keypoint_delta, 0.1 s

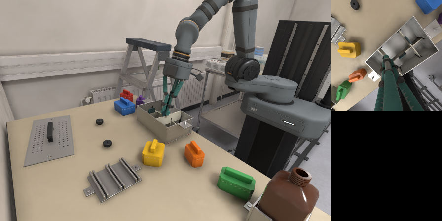R 23 315 621, -18 97 -15, -62 0 79, 7. Base. Camera 409, 3 45 89, 100 -7 0

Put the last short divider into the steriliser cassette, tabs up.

R500506500495500506505500494 B500500500
